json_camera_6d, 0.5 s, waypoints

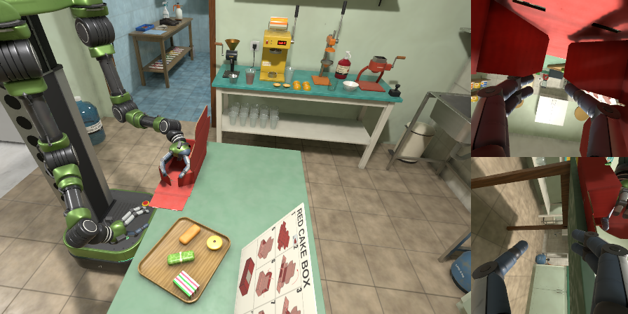R -373 254 1009, 68 -28 68, 16 -85 -50, 68, tips 0 -43 145, 12 42 147, -12 42 146. L -255 67 998, -13 85 -50, 98 17 4, 49, tips 0 33 145, 12 -33 147, -12 -33 146. Base. Camera 1534, 4 -79 -61
{"right": {"position": [-0.373, 0.254, 1.009], "rotation": [-0.719, -0.447, 0.533, 0.157, -0.851, -0.501], "gripper": 0.068, "thumb": [0.000, -0.043, 0.145], "index": [0.012, 0.042, 0.147], "middle": [-0.012, 0.042, 0.146]}, "left": {"position": [-0.255, 0.067, 0.998], "rotation": [-0.121, 0.490, 0.863, 0.984, 0.172, 0.040], "gripper": 0.049, "thumb": [0.000, 0.033, 0.145], "index": [0.012, -0.033, 0.147], "middle": [-0.012, -0.033, 0.146]}, "base": [0.000, 0.000, 0.000]}

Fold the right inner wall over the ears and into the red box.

{"right": {"position": [-0.337, 0.240, 1.005], "rotation": [-0.718, -0.447, 0.533, 0.158, -0.851, -0.501], "gripper": 0.068, "thumb": [0.000, -0.043, 0.145], "index": [0.012, 0.042, 0.147], "middle": [-0.012, 0.042, 0.146]}, "left": {"position": [-0.253, 0.061, 1.019], "rotation": [-0.124, 0.486, 0.865, 0.984, 0.171, 0.045], "gripper": 0.052, "thumb": [0.000, 0.035, 0.146], "index": [0.012, -0.033, 0.147], "middle": [-0.012, -0.033, 0.146]}, "base": [0.000, 0.000, 0.000]}
